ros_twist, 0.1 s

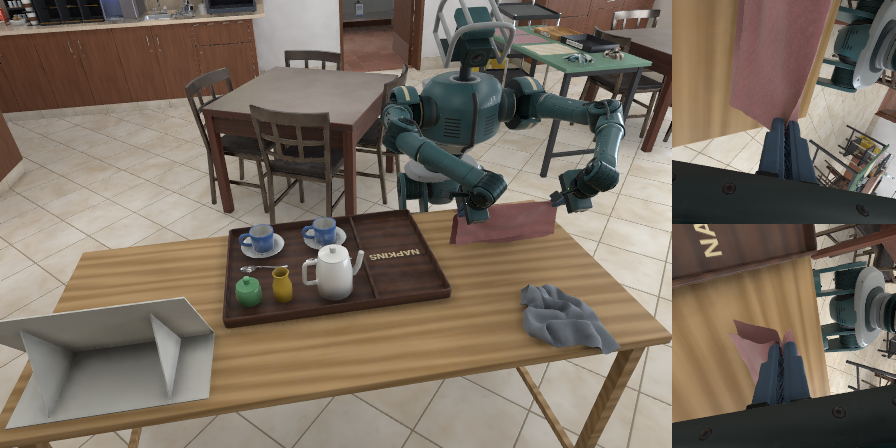R 458 -137 156, -67 0 -75, -75 -2 67, 3. L 457 149 156, -67 -1 -75, -75 0 67, 3. Base. Camera 1500 -610 863, -83 9 -56, 13 99 -4

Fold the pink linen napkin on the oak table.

right_twist: {linear: {x: 0.000, y: 0.000, z: 0.000}, angular: {x: 0.00, y: 0.00, z: 0.00}}
right_gripper: {position: 0.005}
left_twist: {linear: {x: 0.000, y: 0.000, z: 0.000}, angular: {x: 0.00, y: 0.00, z: 0.00}}
left_gripper: {position: 0.006}
cmd_vel: {linear: {x: 0.000, y: 0.000}, angular: {z: 0.00}}
